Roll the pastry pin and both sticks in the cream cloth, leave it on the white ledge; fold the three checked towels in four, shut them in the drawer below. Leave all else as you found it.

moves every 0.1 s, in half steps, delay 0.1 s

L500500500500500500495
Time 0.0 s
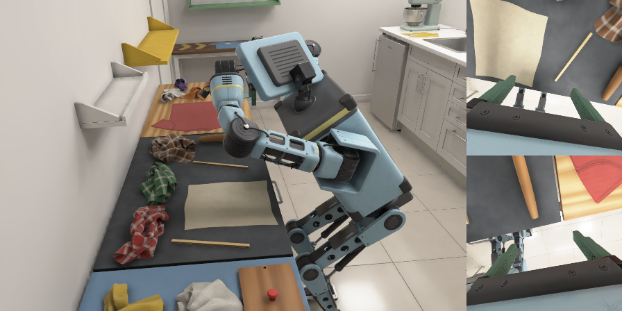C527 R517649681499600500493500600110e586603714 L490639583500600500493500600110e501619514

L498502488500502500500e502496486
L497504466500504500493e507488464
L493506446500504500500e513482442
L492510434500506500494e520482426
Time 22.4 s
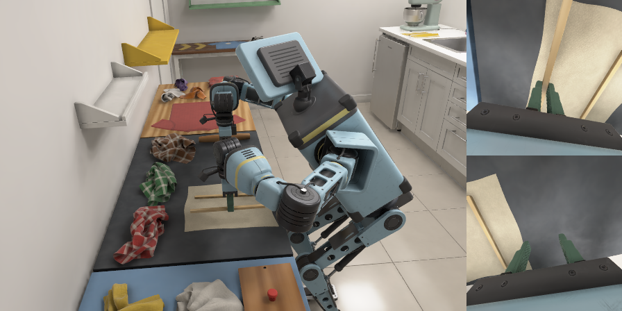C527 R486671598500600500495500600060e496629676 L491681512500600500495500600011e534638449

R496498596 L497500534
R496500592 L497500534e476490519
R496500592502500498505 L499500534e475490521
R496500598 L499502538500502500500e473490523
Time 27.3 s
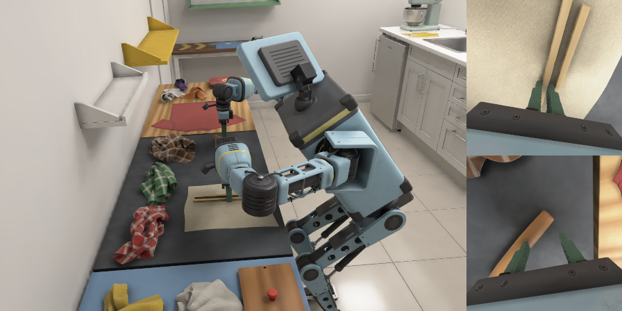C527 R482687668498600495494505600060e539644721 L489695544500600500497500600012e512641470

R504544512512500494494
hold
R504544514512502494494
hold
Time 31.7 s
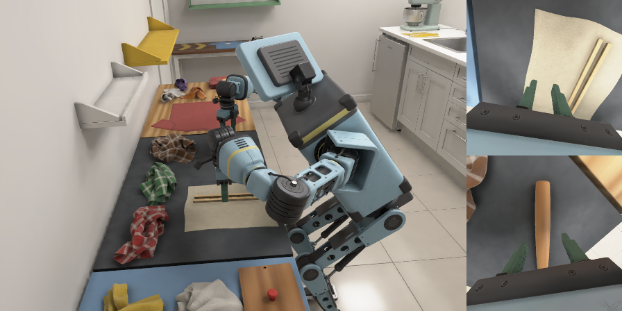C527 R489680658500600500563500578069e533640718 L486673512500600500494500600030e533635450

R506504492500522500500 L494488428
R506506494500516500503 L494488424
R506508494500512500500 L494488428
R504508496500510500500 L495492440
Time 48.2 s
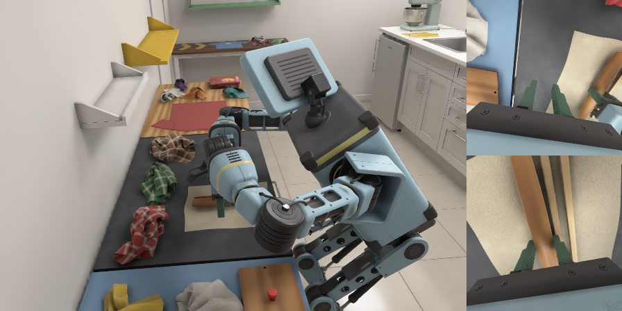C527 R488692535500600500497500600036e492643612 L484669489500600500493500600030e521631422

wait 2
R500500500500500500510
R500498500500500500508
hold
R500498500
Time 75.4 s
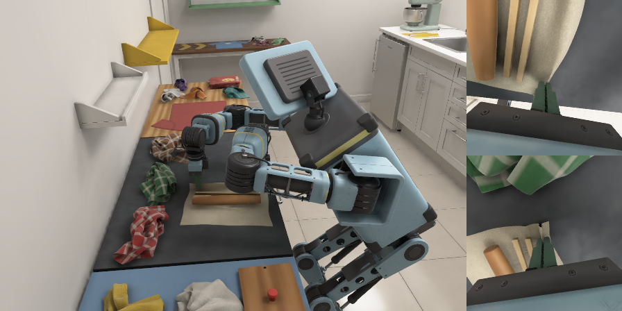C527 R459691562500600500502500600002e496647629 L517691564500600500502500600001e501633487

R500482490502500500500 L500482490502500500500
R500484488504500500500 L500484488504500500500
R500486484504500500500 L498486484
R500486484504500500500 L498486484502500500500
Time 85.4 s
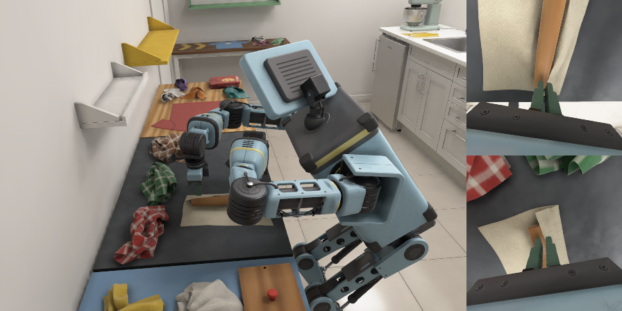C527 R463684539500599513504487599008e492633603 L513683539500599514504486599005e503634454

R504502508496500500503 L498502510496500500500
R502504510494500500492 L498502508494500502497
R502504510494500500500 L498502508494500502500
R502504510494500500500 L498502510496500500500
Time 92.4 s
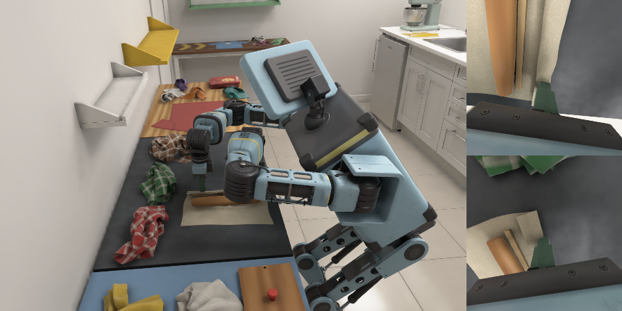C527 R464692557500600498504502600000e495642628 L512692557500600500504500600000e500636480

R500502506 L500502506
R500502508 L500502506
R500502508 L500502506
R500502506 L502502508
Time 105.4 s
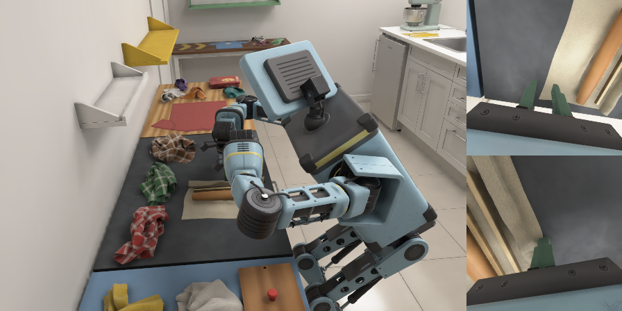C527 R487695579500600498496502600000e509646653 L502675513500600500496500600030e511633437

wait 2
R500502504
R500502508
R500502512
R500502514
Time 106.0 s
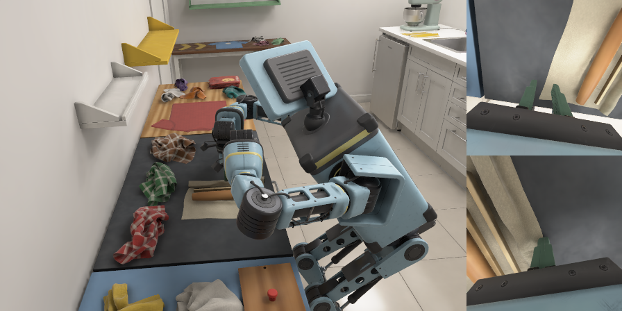C527 R487695580500600498496502600000e510646654 L502675513500600500496500600030e511633437

R498502514
R498502514
R500502514
R500502514
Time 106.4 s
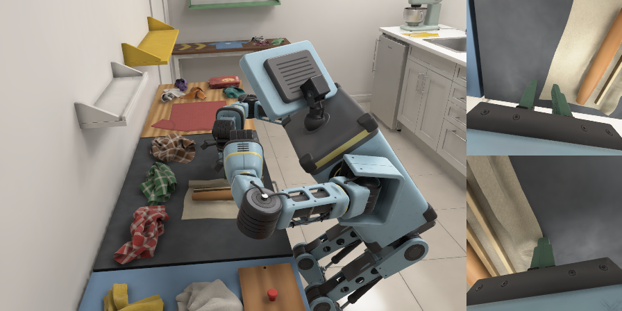C527 R487695583500600498496502600000e511646656 L502675513500600500496500600030e511633437

R500502514
R500502514
R500504514
R500502514
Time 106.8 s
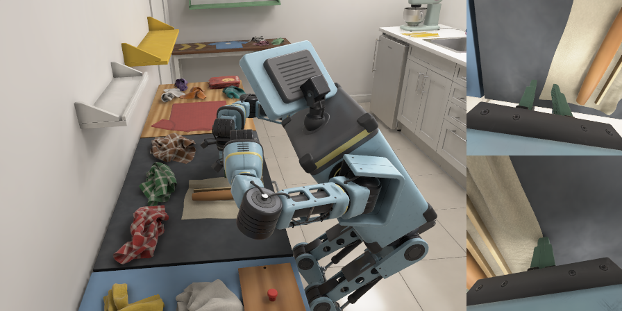C527 R486695586500600498496502600000e513646658 L502675513500600500496500600030e511633437

R500502514
R500504514
R500504514
R500502514
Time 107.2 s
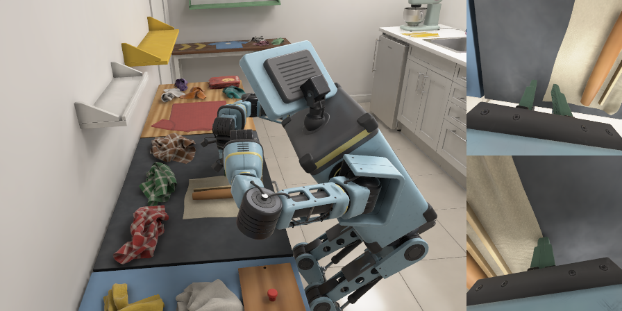C527 R486695589500600498496502600000e515646660 L502675513500600500496500600030e511633437

R500502512
hold
hold
hold
R500486496
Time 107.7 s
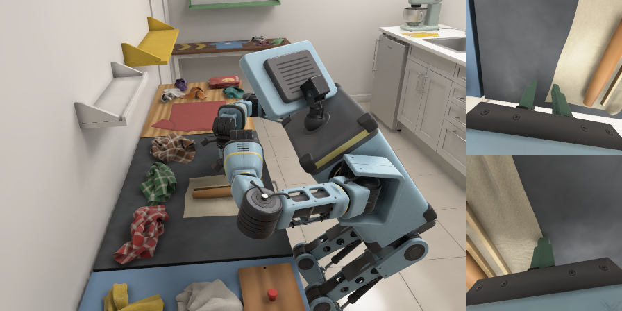C527 R486695590500600498496502600000e516646661 L502675513500600500496500600030e511633437

R500472492500500500510
R500470482500498500508
R501478474500496500513
R501484462500496500500
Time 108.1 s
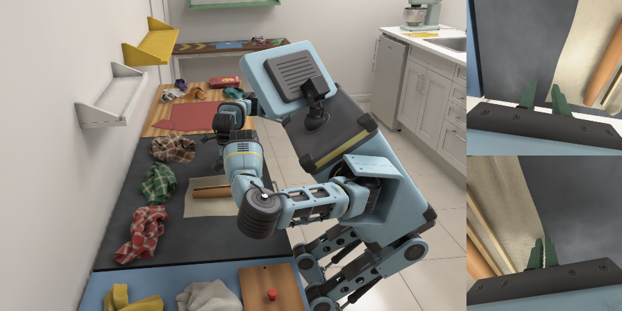C527 R487690588500600498495502600006e513644659 L502675514500600500496500600030e511633437

R501486454500494500514
R501488448500494500500
R501492446500496500506
R501496446500496500500e469492455
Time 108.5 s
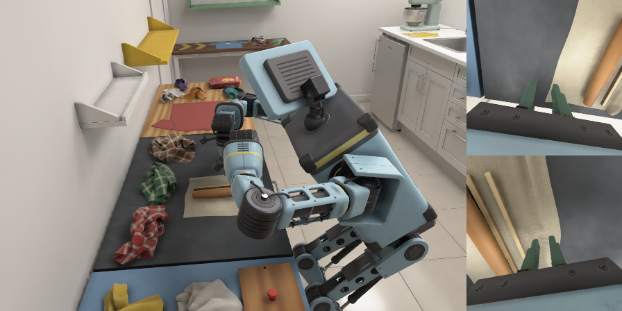C527 R487688577500600499491501600026e506643650 L502675513500600500496500600030e511633437

R501498450500494500500e473490457
R501510454
R501520462
R501516478
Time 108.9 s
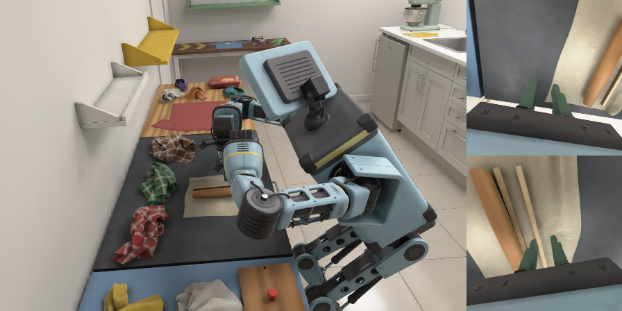C527 R487689566501600499488501599026e501643641 L502675513500600500496500600030e511633437

hold
hold
hold
hold
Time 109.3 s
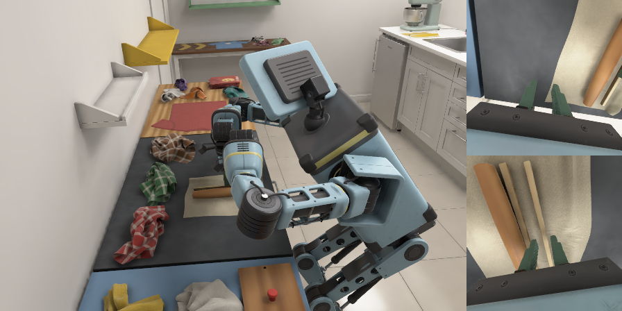C527 R487690565501600499488501599026e501643640 L502675514500600500496500600030e511633437

R500504500
R500508500500502502500
R498510500
R500512500498502500500
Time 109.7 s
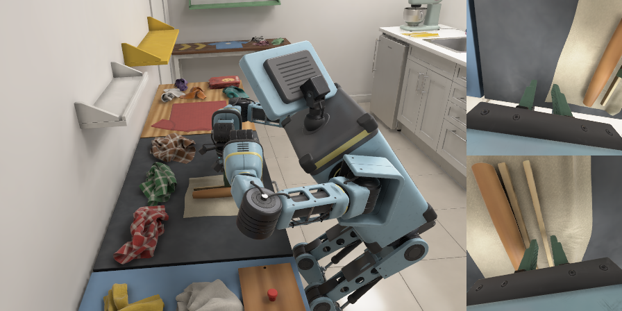C527 R487691565500600499489501599026e501644640 L502675513500600500496500600030e511633437

R500512500
R500510502500504500500
R500506500
hold
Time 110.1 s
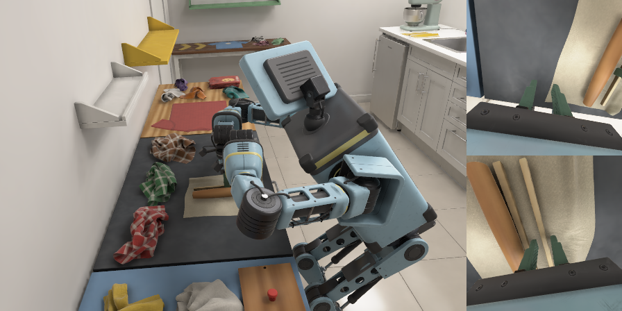C527 R487693565500600498491502600026e501645641 L502675513500600500496500600030e511633437

hold
hold
R500500500500500500496
hold
R500500500500500500496
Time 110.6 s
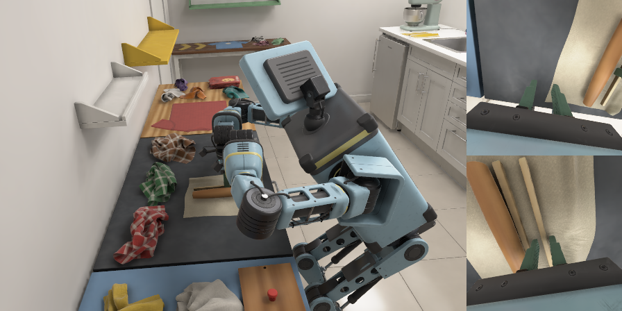C527 R487693565500600498491502600022e501645641 L502675513500600500496500600030e511633437

hold
R500500500500500500496
hold
R500500500500500500496
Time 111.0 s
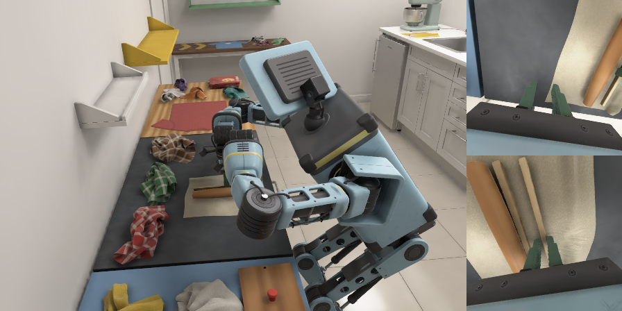C527 R487693565500600498491502600014e501645641 L502675513500600500496500600030e511633437

hold
R500500500500500500497
hold
hold
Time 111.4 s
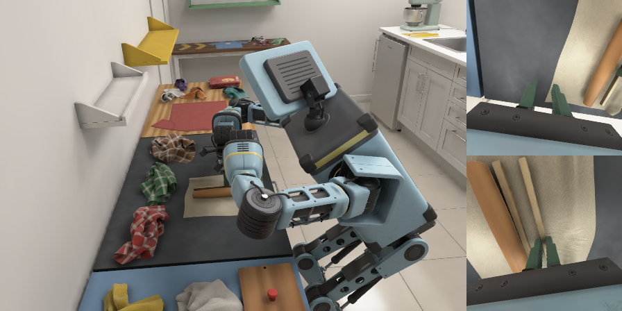C527 R487693565500600498491502600009e501645641 L502675513500600500496500600030e511633437

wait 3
R500498500
R500494500
R500490498
R500492496
R500496494
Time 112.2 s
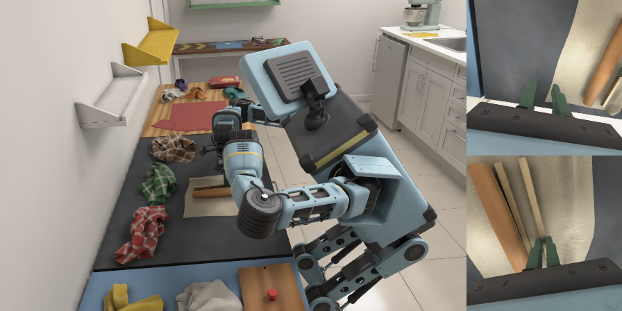C527 R487692564500600498491502600009e500645640 L502675513500600500496500600030e511633437

R500498490
R498500488
R498500488
R500500488
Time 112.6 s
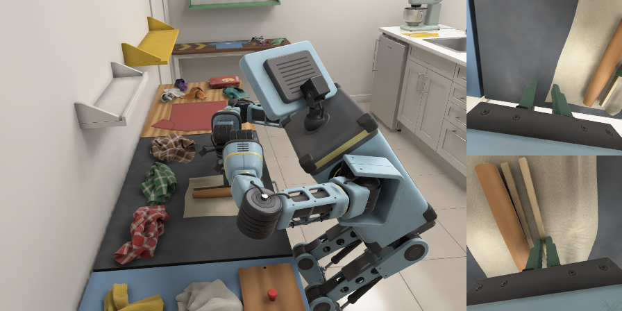C527 R487692562500600498491502600009e499645638 L502675513500600500496500600030e511633437

R500500490500502500500
R500500490
R500500488
R500500488
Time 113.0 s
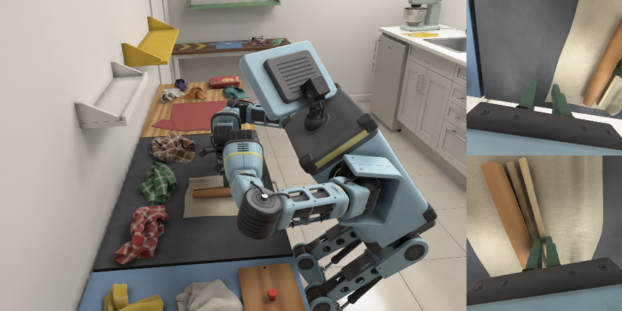C527 R487692560500600498492502600009e498645636 L502675513500600500496500600030e511633437

hold
R500500498
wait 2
R500500500500500500507
R500500502
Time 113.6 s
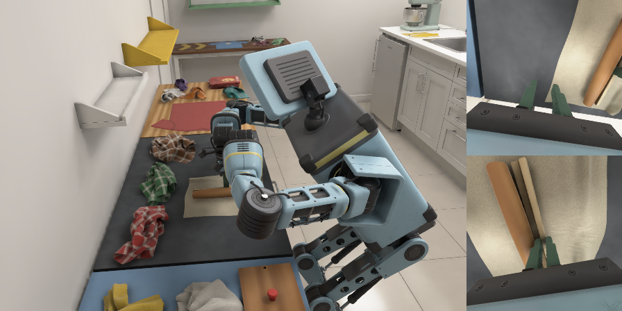C527 R487692559500600498492502600009e498645635 L502675513500600500496500600030e511633437

hold
hold
hold
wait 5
R500490500
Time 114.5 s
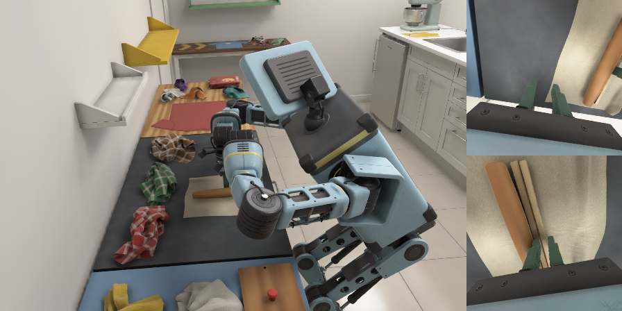C527 R487692559500600498492502600016e498645635 L502675513500600500496500600030e511633437

R500480500500500500503
R500474500
R500470500e500478496
R500474502
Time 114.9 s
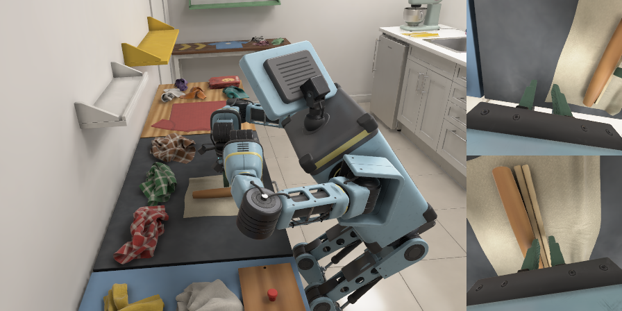C527 R487686559500600498492502600019e498641635 L502675513500600500496500600030e511633437

R500480502
R500488500
hold
hold
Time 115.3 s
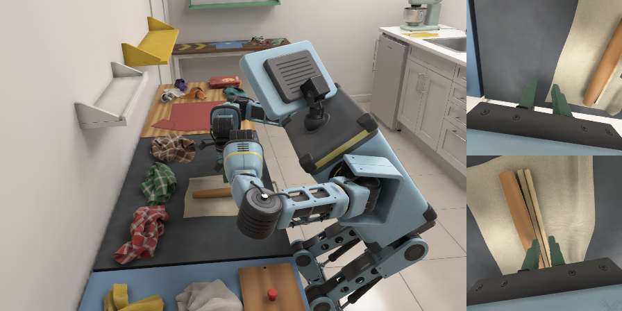C527 R487684559500600498492502600019e498640635 L502675513500600500496500600030e511633437

hold
B500498500
B500492500
B500484500
B500477500
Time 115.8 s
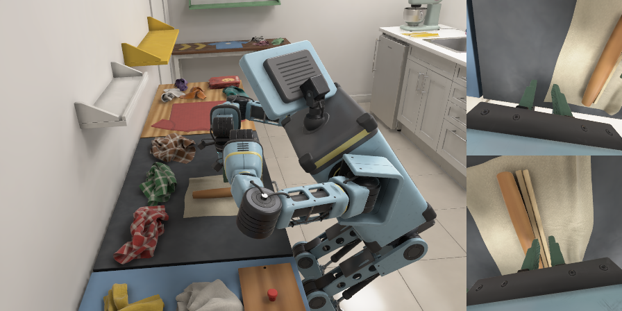C527 R487683562500600498492502600019e498640638 L502675516500600500496500600030e510633440

B500472500
B500471500
B500473500
B500478500
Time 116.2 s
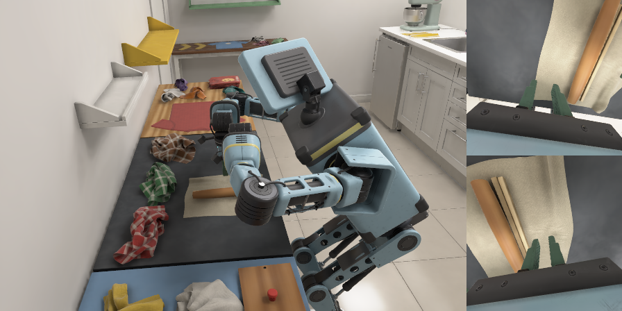C527 R486684575500600498492502600019e497640651 L501675529500600500496500600030e509633453

B500485500
R500500498 B500493500
hold
hold
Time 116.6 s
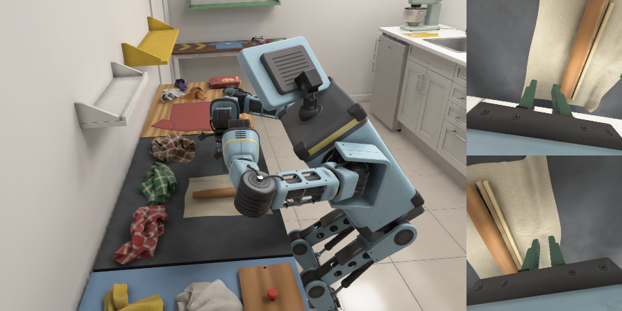C527 R485684579500600498492502600019e497640655 L501675533500600500496500600030e509633457

hold
hold
hold
hold
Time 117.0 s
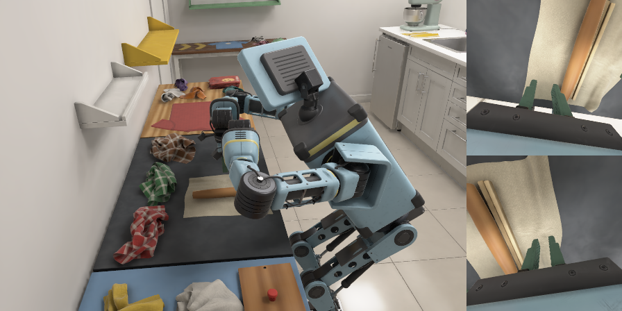C527 R485684579500600498492502600019e497640655 L501675533500600500496500600030e509633457

R490498504500488500503 L508500508500486500500
R480496509502474500505 L516500516500472500500
R474494513502470500500 L521500525500468500500
R470494513500470500503 L525500531500468500500
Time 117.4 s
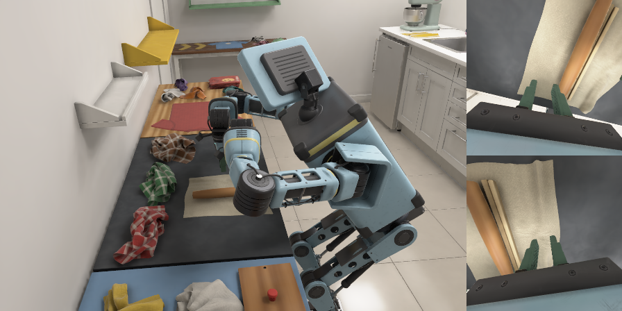C527 R482683581500600499477501597024e497640655 L504675536499600500479500598030e508631459

R466494515502472498500 L527498535500470498500
R462494515502472500500 L527498537500470498500
R462494513500470500500 L525500539500468500500
R466496513502470500503 L525500539500468500500e491478538
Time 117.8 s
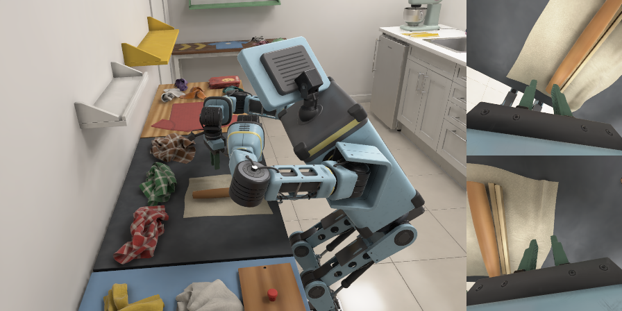C527 R474681584500600499455501589027e497640656 L510675544500600499456500590030e505628467

R472498509502470500500 L519500536502468500500
R474498505500470500500 L515500534502468500500
R476500503500470500500 L511502534500468498500
R478500503500470500500 L509502534500468500500
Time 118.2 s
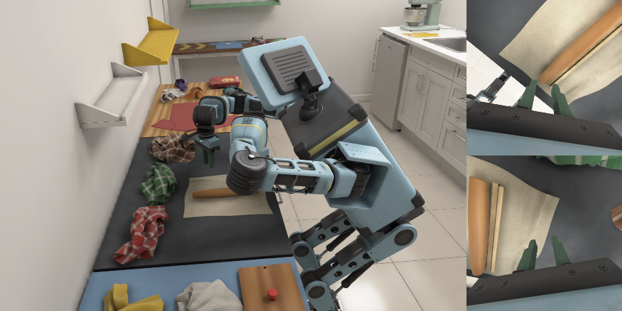C527 R467681585500600500433500575030e497641655 L514675553500600500433501574030e504625475

R478500503500468500500 L509502536500468500500
R480500504500468500500 L509504536502470500500
R480502504500468500500 L509506536502470500500
R482502504500468500500e498496496 L507506536500468500500
